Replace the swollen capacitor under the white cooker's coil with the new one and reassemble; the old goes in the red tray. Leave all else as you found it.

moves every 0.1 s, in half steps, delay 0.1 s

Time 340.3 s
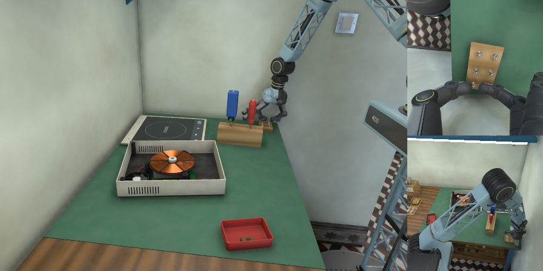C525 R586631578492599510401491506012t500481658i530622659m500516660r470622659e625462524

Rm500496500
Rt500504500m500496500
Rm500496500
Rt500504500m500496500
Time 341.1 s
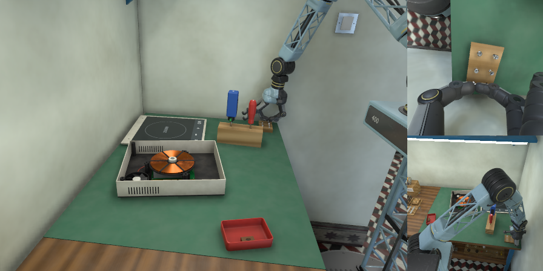C525 R586631578492599510401491506000t500488658i530622660m500509660r470622660e625462524

Rt500503497i500496504m500494496r500496504
Ri500492506r500492506
Rt500504498i500492506m500494497r500491507
Ri500492506r500492506
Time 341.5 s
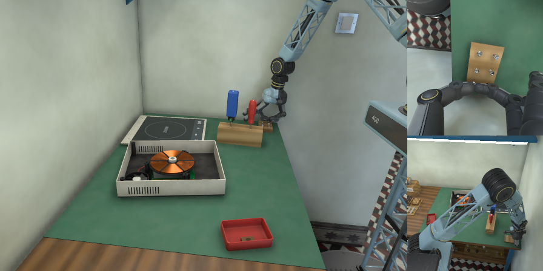C525 R586631578492599510401491506000t500488657i530614666m500507659r470615665e625462524

Ri500492505r500492505
Ri500494504r500494504
Ri500498501
Rt500500499i500505497m500499499r500504498
Rt500495500i500512491m500505500r500512491
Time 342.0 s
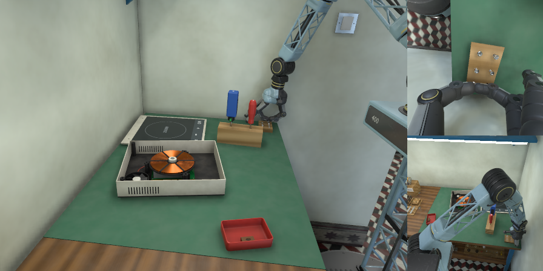C525 R586631578492599510401491506000t500488657i530607671m500507659r470607671e625462524

Rt500492501i500516488m500510501r500511492
Ri500513489r500509493
Rr500509493
Rt500497500
